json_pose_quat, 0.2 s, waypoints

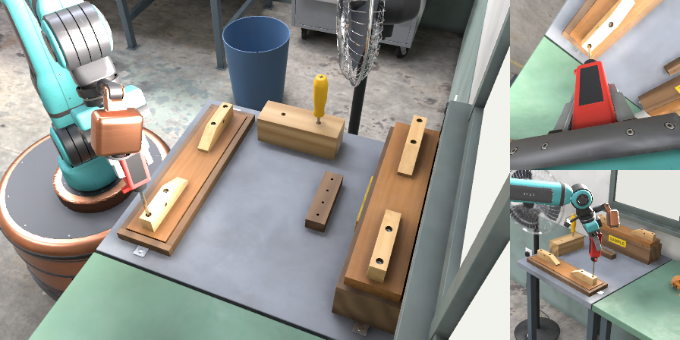R 586 -222 212, 34 -13 -93, 37 93 0, 42. Camera 1087 -575 800, -39 56 -73, 84 54 -3
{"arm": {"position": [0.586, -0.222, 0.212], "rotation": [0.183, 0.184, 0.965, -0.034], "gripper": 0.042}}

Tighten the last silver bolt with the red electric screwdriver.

{"arm": {"position": [0.588, -0.222, 0.208], "rotation": [0.178, 0.193, 0.964, -0.034], "gripper": 0.032}}
